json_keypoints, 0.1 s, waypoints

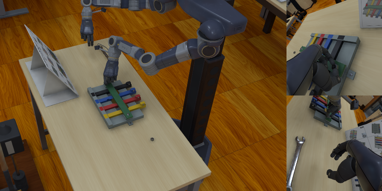R 444 -439 972, 0 0 -100, 36 93 0, 35, tips 14 22 124, 24 71 125, 7 71 126, -10 40 66, -22 39 59. L 459 -131 897, 0 -1 -100, -62 -78 1, 5, tips 18 -32 107, 18 -60 108, 6 -45 62, -10 -43 56, -22 -42 51. Base. Camera 1056 1321 2307, -36 -63 -69, -89 45 5
{"right": {"points": [443.6, -439.0, 1092.2, 433.9, -464.3, 972.1, 453.5, -413.2, 972.2], "thumb": [14.5, 21.6, 124.2], "index": [23.8, 71.2, 125.0], "middle": [6.8, 71.3, 125.6], "ring": [-9.6, 40.2, 66.2], "little": [-21.6, 38.8, 59.3]}, "left": {"points": [458.7, -130.2, 1017.0, 451.0, -141.1, 897.1, 466.7, -121.4, 896.9], "thumb": [18.2, -32.0, 106.7], "index": [18.1, -59.7, 108.0], "middle": [6.5, -44.9, 62.3], "ring": [-9.7, -42.7, 56.0], "little": [-21.9, -41.7, 50.9]}, "base": [0.0, 0.0, 0.000]}

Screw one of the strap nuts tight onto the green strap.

{"right": {"points": [444.2, -438.4, 1092.1, 433.6, -464.4, 972.2, 453.2, -412.5, 972.0], "thumb": [14.6, 21.1, 124.2], "index": [24.0, 70.5, 125.0], "middle": [5.9, 70.7, 125.2], "ring": [-9.6, 40.2, 66.3], "little": [-21.1, 39.7, 58.7]}, "left": {"points": [459.0, -130.0, 1015.4, 451.7, -137.7, 895.4, 465.8, -123.6, 895.3], "thumb": [18.2, -37.9, 103.9], "index": [19.2, -52.9, 104.7], "ring": [-9.8, -43.0, 55.9], "little": [-21.4, -41.1, 51.0]}}
